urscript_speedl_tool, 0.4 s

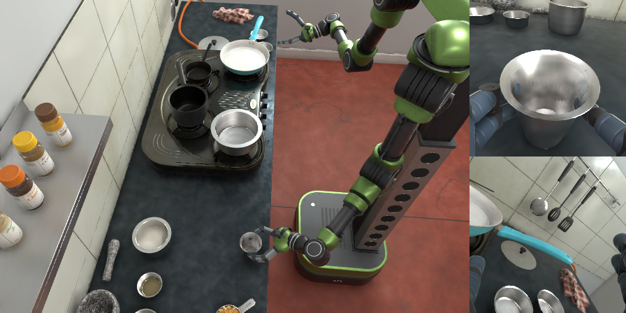R 245 1092 1622, -94 -5 32, 27 -68 68, 126, tips 0 -75 145, 12 74 147, -12 74 147. L 57 1251 540, -92 40 -4, -4 0 100, 54, tips 0 36 145, 12 -36 147, -12 -35 146. Camera 1226, 0 80 60, 100 0 0

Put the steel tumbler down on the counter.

speedl(in_tool([0.000, 0.000, 0.000, 0.00, 0.00, 0.00]), a=5) # right
rq_move(0) # right
set_thumb([0.000, 0.000, 0.000]) # right
set_index([0.000, 0.000, 0.000]) # right
set_middle([0.000, 0.000, 0.000]) # right
speedl(in_tool([0.000, -0.001, 0.000, 0.00, 0.00, 0.00]), a=5) # left
rq_move(176) # left
set_thumb([0.000, 0.011, 0.001]) # left
set_index([0.000, -0.011, 0.000]) # left
set_middle([0.000, -0.011, 0.002]) # left
